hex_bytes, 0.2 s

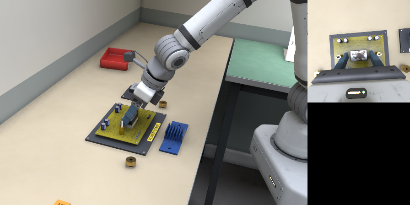R -20 494 829, -41 90 12, 27 0 96, 66. Base. Camera 540, 5 48 88, 100 -9 0

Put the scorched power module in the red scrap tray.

7F87FE81680080080066E800800800
